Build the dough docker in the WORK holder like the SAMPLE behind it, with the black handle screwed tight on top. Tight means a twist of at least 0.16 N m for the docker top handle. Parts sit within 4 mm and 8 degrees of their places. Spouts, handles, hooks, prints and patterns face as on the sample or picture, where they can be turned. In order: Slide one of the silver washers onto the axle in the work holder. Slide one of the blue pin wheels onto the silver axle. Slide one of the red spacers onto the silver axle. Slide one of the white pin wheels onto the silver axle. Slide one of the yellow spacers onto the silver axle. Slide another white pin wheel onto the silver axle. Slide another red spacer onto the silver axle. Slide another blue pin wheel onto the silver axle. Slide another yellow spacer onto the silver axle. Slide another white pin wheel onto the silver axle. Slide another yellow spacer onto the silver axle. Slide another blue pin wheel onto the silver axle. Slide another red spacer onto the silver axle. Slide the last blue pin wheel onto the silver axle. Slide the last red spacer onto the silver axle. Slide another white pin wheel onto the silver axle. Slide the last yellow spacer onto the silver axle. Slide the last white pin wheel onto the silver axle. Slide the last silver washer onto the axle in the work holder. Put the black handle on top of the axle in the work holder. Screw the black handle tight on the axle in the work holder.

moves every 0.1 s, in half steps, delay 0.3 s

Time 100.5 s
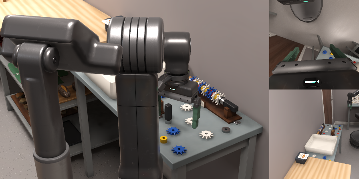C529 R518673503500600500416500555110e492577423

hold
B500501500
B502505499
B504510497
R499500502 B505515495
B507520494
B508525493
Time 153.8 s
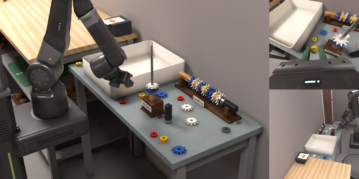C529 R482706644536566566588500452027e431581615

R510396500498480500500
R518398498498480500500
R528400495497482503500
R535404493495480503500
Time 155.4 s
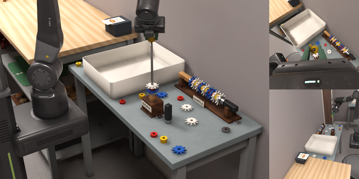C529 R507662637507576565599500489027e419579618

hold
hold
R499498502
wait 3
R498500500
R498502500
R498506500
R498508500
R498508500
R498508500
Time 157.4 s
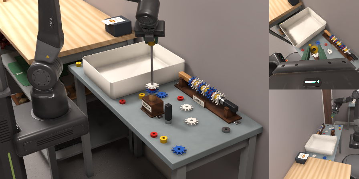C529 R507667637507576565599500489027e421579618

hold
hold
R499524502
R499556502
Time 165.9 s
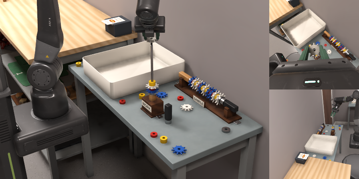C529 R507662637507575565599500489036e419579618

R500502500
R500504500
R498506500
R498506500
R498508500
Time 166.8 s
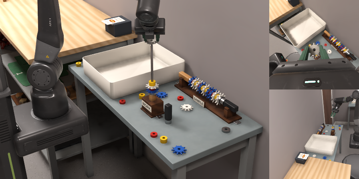C529 R507664637507575565599500489036e420579618

R499508502
R499508502
R498508500
hold
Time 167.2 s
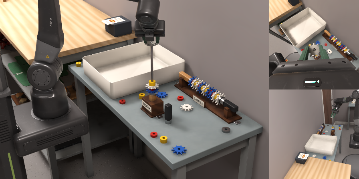C529 R507666637507575565599500489036e421579618

R500502500
hold
hold
R498522500
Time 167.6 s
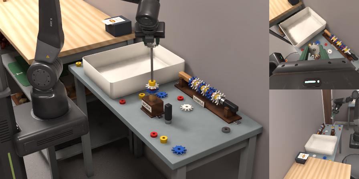C529 R507667637507575565599500489036e421579618

R498550500
R498576500
R498590500
R498598500
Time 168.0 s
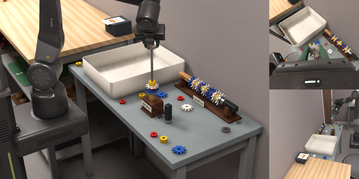C529 R507673637507575565599500489036e424580618

R498596500
R498586500
R498570500
R498548500
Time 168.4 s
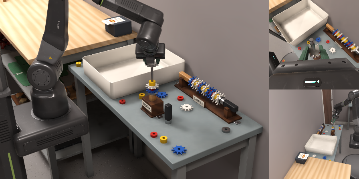C529 R507696637507575565599500489036e438583616

R498528500
R498514500
R498508500500500500530
hold
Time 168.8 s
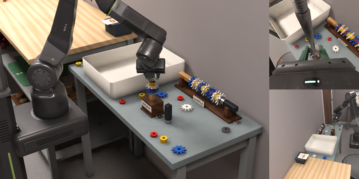C529 R507705637507575565599500489036e447587615

hold
hold
hold
hold
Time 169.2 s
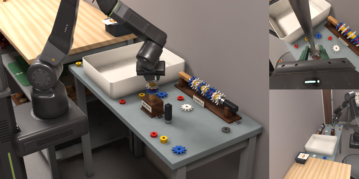C529 R507707637507575565599500489057e448588615

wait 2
R497502478
R497506453500498500500
R496520433500496500500
R495536423500496500500
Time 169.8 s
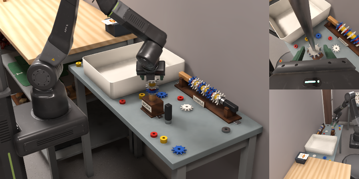C529 R507707637507575565599500489066e448588614

R496548419500494500500
R497552420500492500478
R498558426500490500500
R499562428498490500500
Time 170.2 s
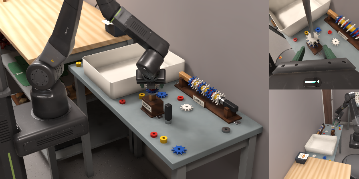C529 R506713621506575566600500492066e455593605

R500562432498490500500
R498562435498492500500
R499556445498494500500
R498546457500496500500
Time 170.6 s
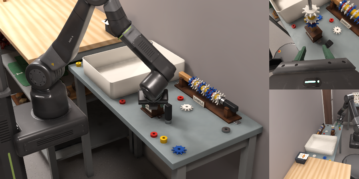C529 R506726604500575566600500499044e467603593

R497532472500496498500
R498520484
R499510494
R500506498
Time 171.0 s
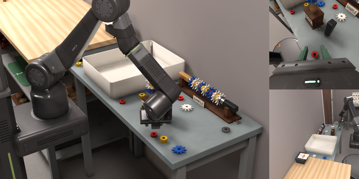C529 R506737593497575566600500504044e473612585

hold
R498500500
hold
hold
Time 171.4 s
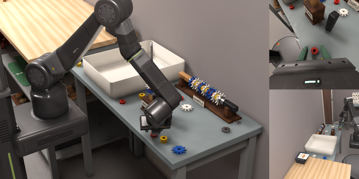C529 R506740591497575566600500504044e474613584

R498510500
R497522503
R499520502
R498510500
R498504500
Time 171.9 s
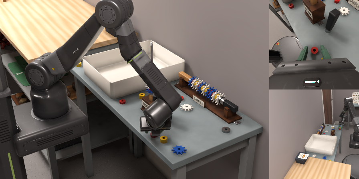C529 R505743591497575566600500504044e475615583

hold
hold
R498498500500500500475
hold
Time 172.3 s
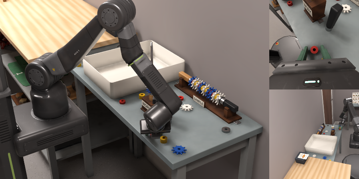C529 R506744592497575566600500504044e476616583

hold
hold
hold
hold
hold
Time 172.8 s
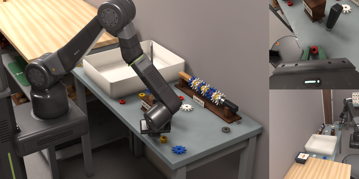C529 R505744591497575566600500504026e476616583

R498500500500500500490
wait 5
R499476511
R499450519
R499426529500498500500
R500414535500498500500
R499406535500498500500
R498404533500498500500
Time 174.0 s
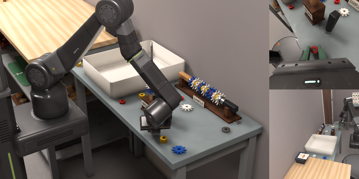C529 R505737594497575566600500504026e471609587

R499402529
R501402529
R500402527502498500500
R498402525
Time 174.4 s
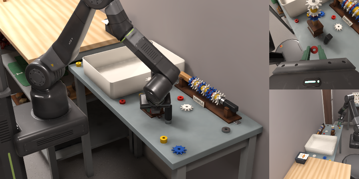C529 R506714602496576565600500506026e459596597

R498400523
R498402523
R499402527500498500500
R500404531
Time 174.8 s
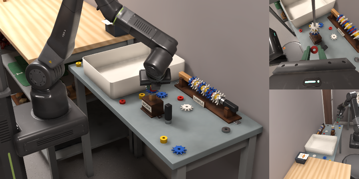C529 R506692608496576565600500507026e445588605

R500408539
R498414550
R498428565502498500500
R499448577
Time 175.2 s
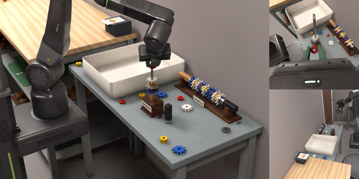C529 R506673613495576565600500507026e433582611

R499476577500498500500
R499498568500498500500
R500508548
R499512527
